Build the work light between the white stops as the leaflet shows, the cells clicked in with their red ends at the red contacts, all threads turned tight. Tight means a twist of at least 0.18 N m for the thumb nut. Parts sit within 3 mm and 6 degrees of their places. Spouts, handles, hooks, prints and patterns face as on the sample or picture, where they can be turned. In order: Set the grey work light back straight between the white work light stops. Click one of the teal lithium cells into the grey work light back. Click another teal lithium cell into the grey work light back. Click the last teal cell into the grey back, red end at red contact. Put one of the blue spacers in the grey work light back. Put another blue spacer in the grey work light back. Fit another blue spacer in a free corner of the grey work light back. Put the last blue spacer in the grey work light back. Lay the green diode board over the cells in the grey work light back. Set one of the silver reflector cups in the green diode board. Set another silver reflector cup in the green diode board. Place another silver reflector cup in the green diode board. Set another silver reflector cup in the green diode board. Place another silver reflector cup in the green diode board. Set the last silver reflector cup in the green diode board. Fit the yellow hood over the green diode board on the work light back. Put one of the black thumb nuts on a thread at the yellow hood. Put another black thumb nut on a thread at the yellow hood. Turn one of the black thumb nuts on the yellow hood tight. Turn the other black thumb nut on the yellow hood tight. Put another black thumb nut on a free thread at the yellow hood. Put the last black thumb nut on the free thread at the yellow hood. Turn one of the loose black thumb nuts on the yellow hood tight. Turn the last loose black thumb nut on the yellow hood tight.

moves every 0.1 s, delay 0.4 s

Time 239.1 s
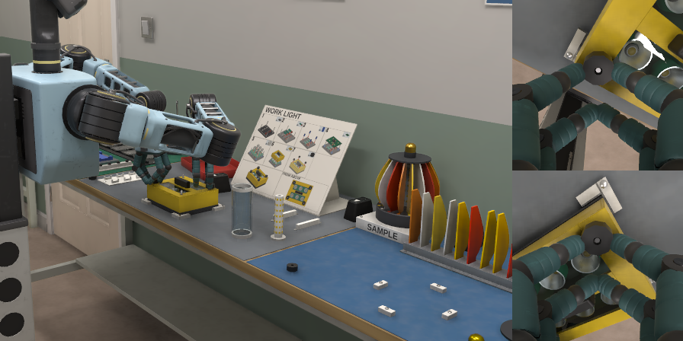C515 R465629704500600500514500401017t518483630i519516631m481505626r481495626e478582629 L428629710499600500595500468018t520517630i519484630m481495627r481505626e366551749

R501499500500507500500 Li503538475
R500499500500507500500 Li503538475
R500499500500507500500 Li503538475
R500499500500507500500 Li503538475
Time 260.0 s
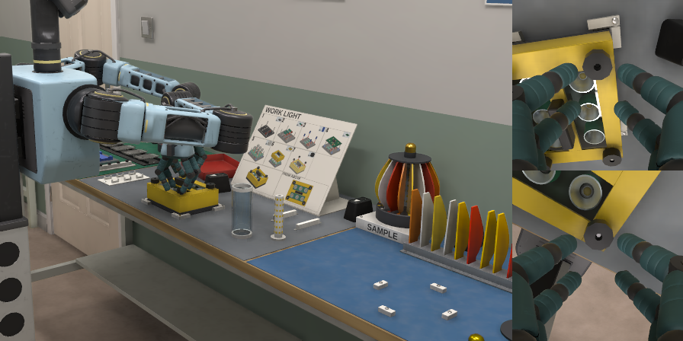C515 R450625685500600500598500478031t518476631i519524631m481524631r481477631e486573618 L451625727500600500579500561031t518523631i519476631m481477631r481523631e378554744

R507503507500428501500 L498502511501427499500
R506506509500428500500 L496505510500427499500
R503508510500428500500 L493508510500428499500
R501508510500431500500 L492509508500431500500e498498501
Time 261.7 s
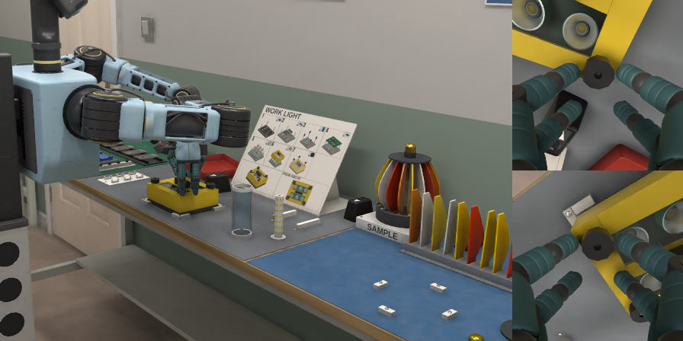C515 R456628690500600500481500598026t519478631i519521631m481521632r481479631e486570620 L450628735500600500412500548025t518521631i519480631m481479631r481522631e377552744

R498500489500566499500t500512495i500480492m500484493r500516493 L506501491500566500500t500495498i500510497m500506497r500493497
R495500488500574499500t500513495i500480492m500485493r500515494 L505500489500574500500t500489496i500518494m500513494r500486494
R493500489500577499500t500514495i500479491m500489495 L503500487500578500500t500487495i500521491m500517492r500483492
R490500490500578500500 L500499487500579500500i500521492m500513494r500488495
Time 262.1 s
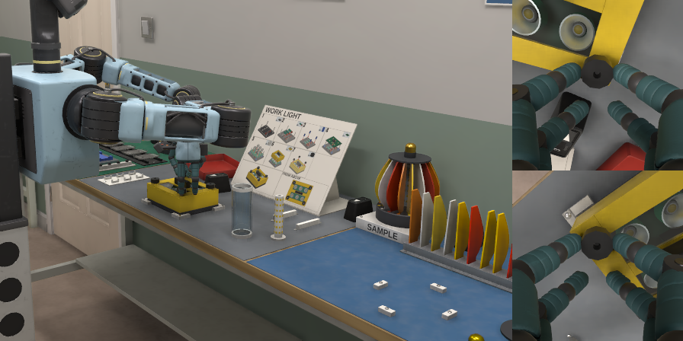C515 R456628690500600500495500600022t519481631i519519631m481515631r481485630e486570620 L451628735500600500420500560024t518520631i519480631m481485631r481517631e377552744

R489500493500578500500 L497500487500579500500m500508497
R487500495500578500500t500513496 L495499488500578500500e500501500
R487499498500578499500 L492499489500578500500
R486500500500578499500 L490499491500579500500
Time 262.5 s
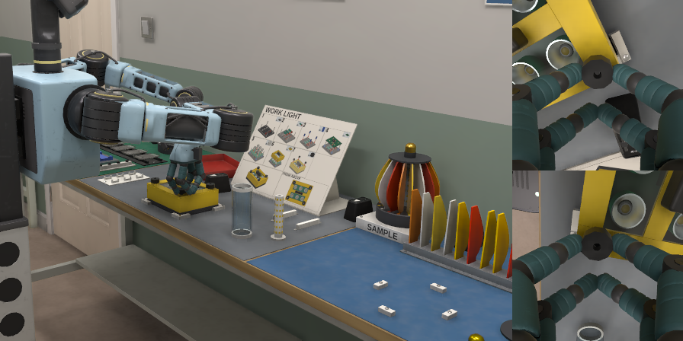C515 R455628686500600500570500572020t519482630i519518631m481506627r481494627e487572618 L453629732500600500490500599019t518518630i519482631m481494627r481506626e379554744

R487500503500578500500 L488499493500579500500
R488500506500578500500 L487500496500579500500
R490500508500578500500 L487500499500578500500
R492500510500578500500 L487500501500578500500e490501505
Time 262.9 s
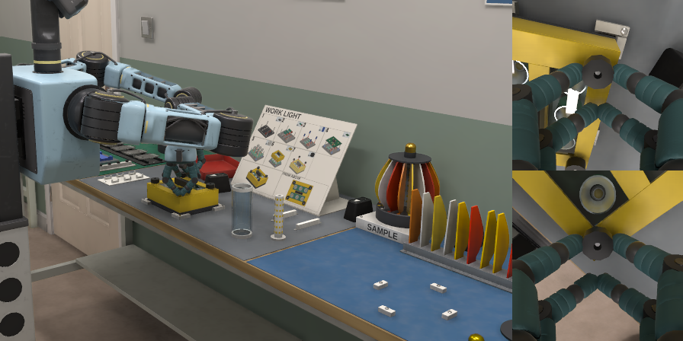C515 R451628685500600500600500492019t518482631i519518631m481506627r481494627e486574617 L451629728500600500570500571019t518518630i519482631m481495627r481507627e379555744

R494500511500578499500 L488500504500578500500e492500504
R497500512500578499500 L489499506500579500500
R499500512500578500500 L491499509500579501500
R502500512500578500500 L493499510500579501500
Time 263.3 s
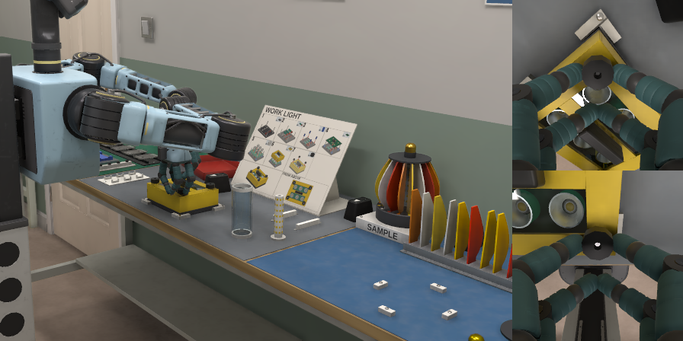C515 R448628687500600500557500418019t518483631i519518631m481506627r481494627e485577620 L448629726500600500599500490019t518518630i519482631m481495627r481507627e376556746

R504500510500577500500 L495500511500579500500
R507500509500577499500 L498500512500579500500
R509500507500578499500 L501500512500579500500
R510500505500578499500 L503499511500579500500e503500499
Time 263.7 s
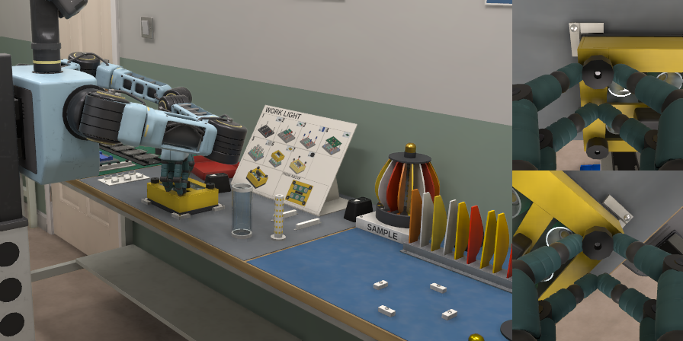C515 R447628691500600500473499404019t518483631i519518631m481506627r481494627e483580623 L444629729500600500555501416019t518518630i519482631m481495627r481507627e372556747

R511500502500578499500 L506500510500578500500
R511500500501578499500 L508500508500578500500
R511500497501578499500 L510500506500578501500
R510500495501574500500 L510500503500575501500
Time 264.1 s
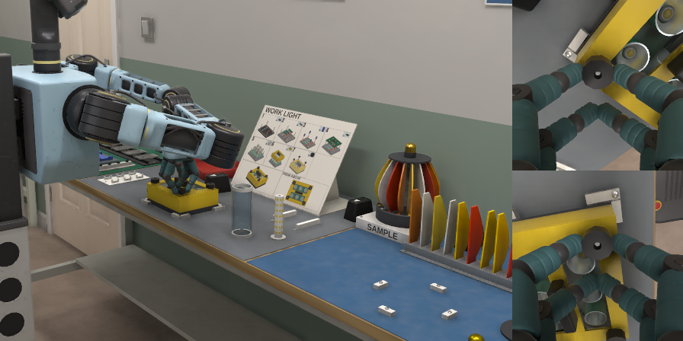C515 R450628694500600499409500459019t519482631i519518631m481506627r481494627e481582625 L444629733500600501470500405019t518518630i519482631m481495627r481507627e370558748

R507500496500554500500 L508500501500554500500
L504499500500531500500
hold
hold
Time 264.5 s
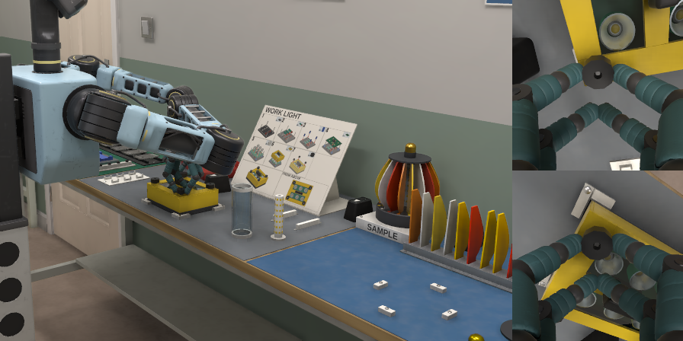C515 R453628694500600500410500544019t519482631i519517631m481506627r481494627e480585624 L446629735500600500407500463019t518518630i519483631m481495627r481507627e372558748

hold
hold
hold
R499500499500500500500
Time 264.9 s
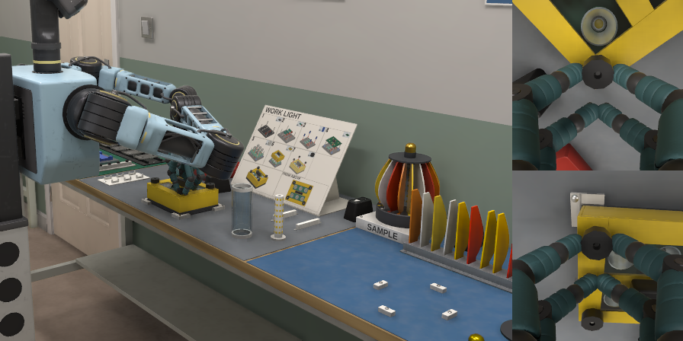C515 R455628693500600499431500573019t519482631i519517631m481506627r481494627e480588622 L448629736500600500400500499019t518518630i519482631m481495627r481507627e373559747

Rt500513495i499480492
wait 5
Rm500493496
Rt500509497i500485495m500495498r500505498 Lt500492498i500515495m500504498r500495498
R500499500t500503499i500496499m500499499r500501499 Lt500498499i500504498m500501499r500499499
R500499500501501500500t500499500i500501500m500503500r500497500 Lt500501500i500499500m500498500r500502500
Rt500497500i500503500m500505500r500495500 Lt500503500i500497500m500496500r500505500
R499499500501495499500t500495500i500505500m500507501r500492501 L499499499500495500500t500505500i500496500m500495500r500506500
R496496502501475499500t500495500i500505500m500512503r500489503 L495496498500475500500t500504500r500504500
R493492503500453500500t500497500i500503500m500512503r500489503 L492492497500453499500t500501500m500491502r500506502
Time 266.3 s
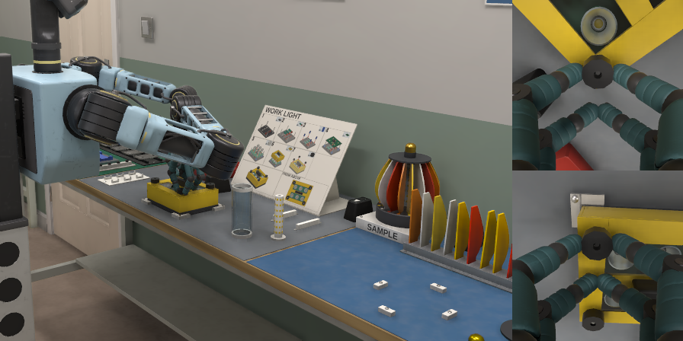C515 R455628693499600499432500573021t518481631i519518631m481506627r481493627e480588622 L448629736500600500400500499021t518518630i519481631m481494627r481507627e373559747

R490490503500437500500t501500500r500491502 L490490495500437499500m500490503r500508503
R488490502500431500500t500501500r500495501 L489490494500430500500t500500501i500499500m500490503r500508503
R488493500500429500500m500503501r500497501 L491493492500428500500m500493502r500507502e496493501
R488496498500428500500 L492496490500427500500
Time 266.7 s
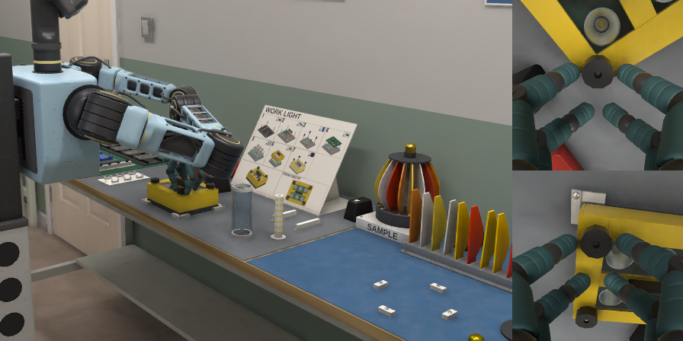C515 R454628693500600500422500563031t518476631i519523631m481515629r481484629e480587623 L447628736500600500401500485029t518523630i519478631m481489627r481513627e373559747

R489498496500428500500 L495498489500427500500m500497501r500503501
R489499494500427501500 L496499488500427500500
R491500492500428500500m500501500 L499499488500427500500
R492500490500428500500 L501499488500427500500
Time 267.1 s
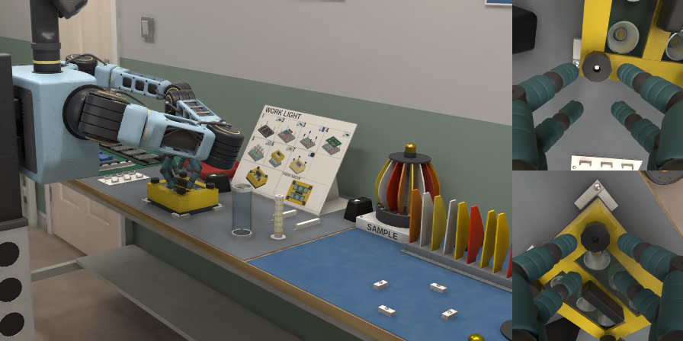C515 R451625694500600500400500491031t518476631i519524631m481522631r481477631e481583625 L444625734500600500440500420030t518523631i519477631m481479631r481521630e370558748

R494500489500428500500 L504499488500427500500e509496496
R497499487499428500500 L505500489500427500500e511495495
R499499487500428500500 L507500491500427500500
R501500487500428501500 L509499493500427499500
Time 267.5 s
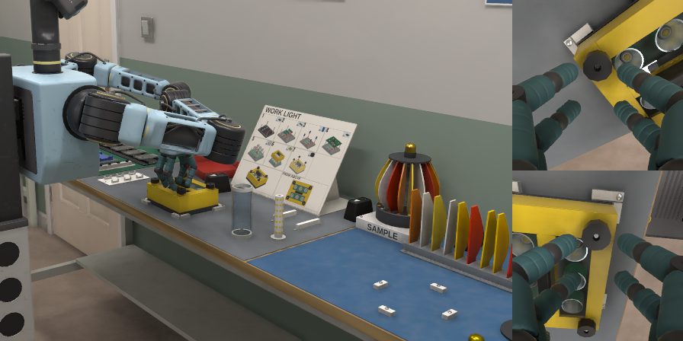C515 R448625692500600500439500421031t518476631i519524631m481523631r481477631e482580625 L443625730500600500518500402031t518523631i519477631m481477631r481523631e370556748

R503500488500427501500 L510499495500427499500
R506499490500427500500 L511499497500427500500
R507499491500428500500 L511500499500427500500
R509500493500428500500 L510500501500427500500
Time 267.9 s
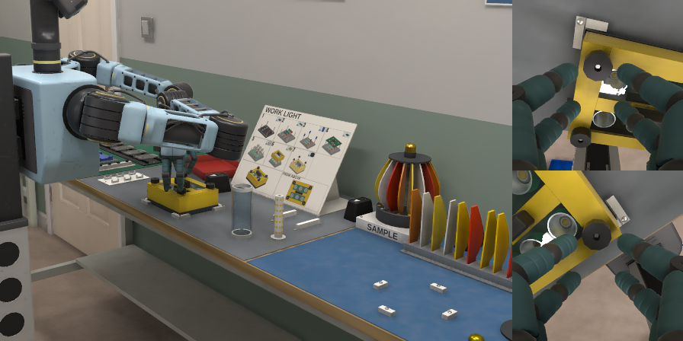C515 R447625689500600500516500401031t518476631i519524631m481524631r481477631e484577623 L445625727500600500584500446031t518523631i519477631m481477631r481523631e373555747

R510499495500428500500 L509500504500427500500e508496495
R511499497500428500500 L508499506500427500500
R511499499500427500500 L507499508500427500500
R511500501500427500500 L505499509500427500500
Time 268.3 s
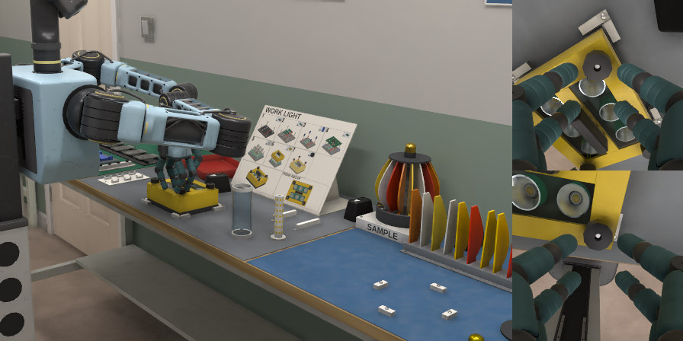C515 R449625686500600500583500444031t518476631i519524631m481524631r481477631e486575619 L449625727500600500597500526031t518523631i519477631m481477631r481523631e376555745

R510500504500428500500 L503499510500427500500
R509500506500428500500 L501500511501427500500
R507503508500428500500 L498502511501427500500
R505506509500427500500 L496506510500427500500e499497500
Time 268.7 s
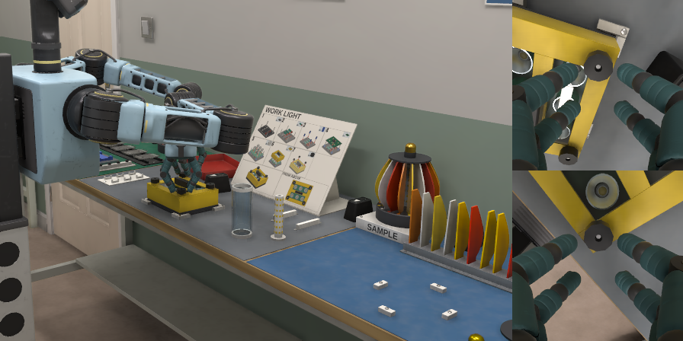C515 R452625685500600500597500522031t518476631i519524631m481524631r481477631e487573617 L452625729500600500546500589031t518523631i519477631m481477631r481523631e378554744

R503508510500427500500 L493508509500427500500
R501508510500433500500 L492508508500432500500
R500506507500453500500 L494506505500452500500
R500503503500474500500
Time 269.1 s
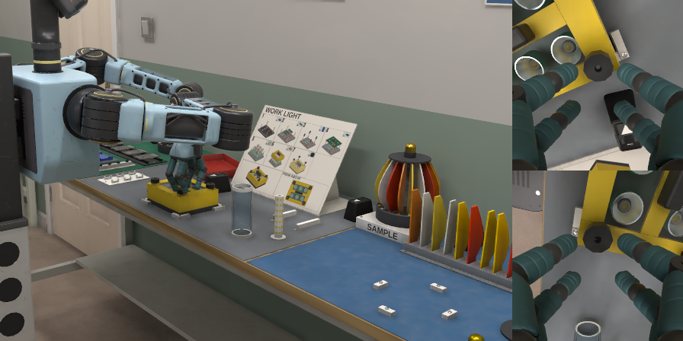C515 R455626687500600500551500586031t518476631i519524631m481524631r481477631e487571617 L452626733500600500466500594031t518523631i519477631m481477631r481523631e379553744

hold
hold
L499499499
Rt500501500i500498500m500499500r500501500 Lt500498500i500501500m500502500r500499500
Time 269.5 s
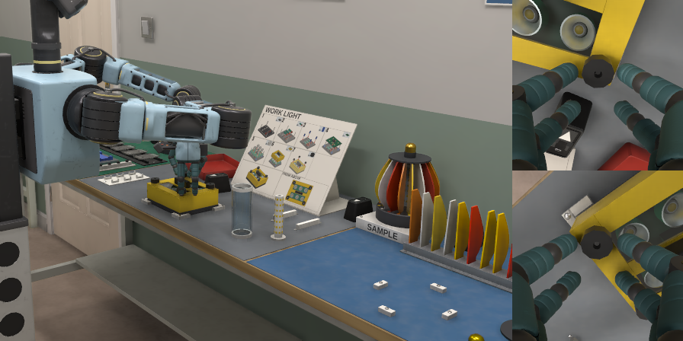C515 R456628690500600500485500599031t518476631i519524631m481524631r481477631e486571620 L450628735500600500414500552031t518523631i519477631m481477631r481523631e377552744

Rt500505500i500494500m500495500r500505500 Lt500494500i500505500m500506500r500495500
hold
Rt500505500i500494500m500495500r500505500 L499499500t500494500i500505500m500506500r500495500
R499500499500501500500t501500500i500499500m500495500r500505500 L499500500t500499500i500505500m500505500r500495500
R499500497500516500500m500495500r500505500 L501500498500515500500t500498499i500502499m500502499r500499499
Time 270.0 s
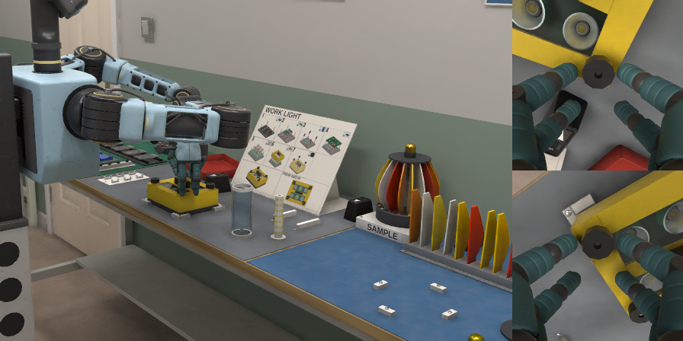C515 R456628690500600500480500598031t518477631i519523631m481524631r481477631e486571620 L450628735500600500412500548030t518523631i519477631m481477631r481523631e377552744

R499500493500539500500t500504499i500493498m500496499r500504499 L504500495500539500500t500493497i500510497m500508497r500493497
R498500490500560499500t500509497i500485495m500491496r500510496 L506500492501560500500t500488495i500517493m500514493r500486494
R496500488500572499500t500514495i500479492m500485493r500515493 L506500489501572499500t500486494i500520491m500517492r500483493
R494500488500576499500t500513495i500479491m500486493r500514493 L504500487500577500500t500487495i500520492m500512495r500488495
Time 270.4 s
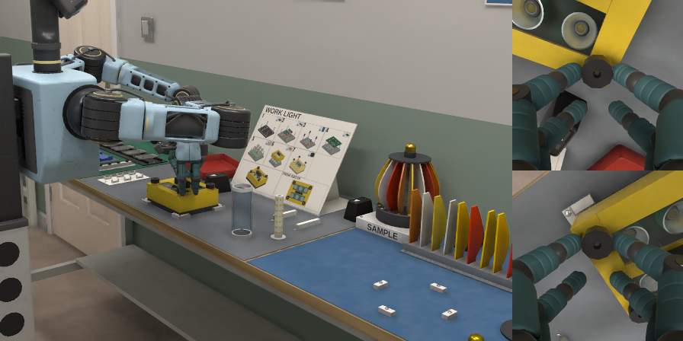C515 R456628690500600500480500598023t519480631i519520632m481518631r481483631e486571620 L450628735500600500412500548022t518518632i519480632m481484631r481517631e377552745

R491500489500578500500t500514495i500479491 L501500486500578500500i500520492
R489500491500578500500m500493497r500507497 L498500486500579500500m500507497
R488499494500578500500t500513496 L496499487500579500500e500502500
R487500496500578500500 L493499488500579500500e498500501
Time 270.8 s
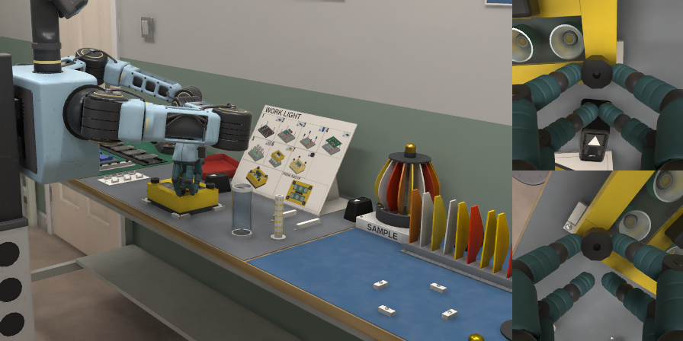C515 R456628688500600500534500594019t519482631i519517631m481509628r481492628e486572618 L452629734500600500449500586019t519517631i519482631m481495627r481507627e378554744

R486500499500578500500 L491499489500578500500
R487500502500578500500 L489500492500578500500
R487500504500578500500 L487500494500578500500
R489500506500578499500 L486500497500578500500
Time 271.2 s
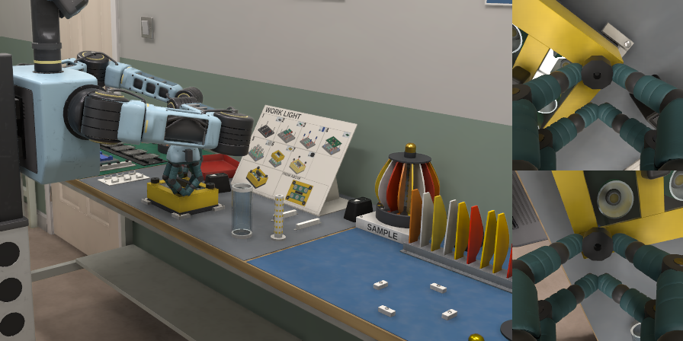C515 R453628685500600500594500534019t519483630i519518631m481506627r481494627e487574617 L452629730500600500535500594019t519517631i519482631m481495627r481507627e379555744

R491500509500578499500 L486500500500579500500
R493500510500578500500 L487499502500579500500
R495500511500578500500 L487500505500578500500e489500505
R498500512500578500500 L489500508500578500500
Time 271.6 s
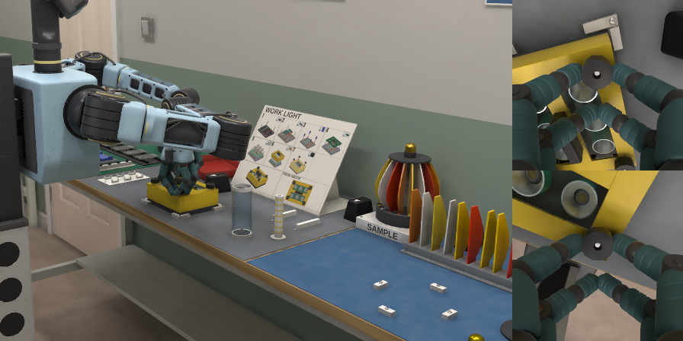C515 R449628686500600500586500449019t519483631i519518631m481506627r481494627e485577619 L450629727500600500595500532019t519517631i519482631m481495627r481507627e377555745

R500500512500578500500 L491500510500578500500
R503500511500578500500e492513508 L494500511500579500500
R505500510500578499500 L496500512500579500500
R507500508500579499500 L499500512500579500500
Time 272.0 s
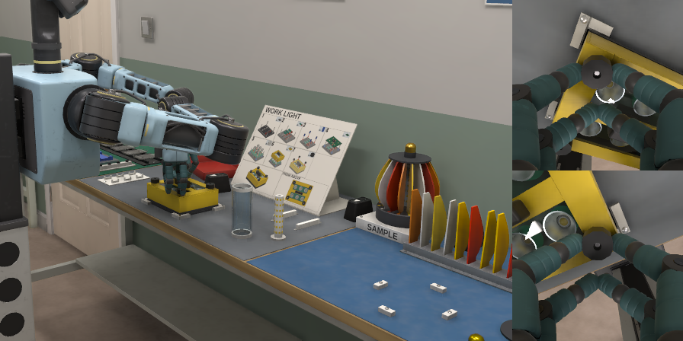C515 R447628689500600500515500401019t519483631i519518631m481506627r481494627e483580622 L446629727500600500585500447019t519517631i519482631m481495627r481507627e373557747

R509500506500579499500 L502500512500578500500
R510500503501578500500e500501499 L505499511500578500500e504502499
R511500501501578500500e502500496 L507500509501578500500e507501497
R511500498501578500500 L509500507501579500500
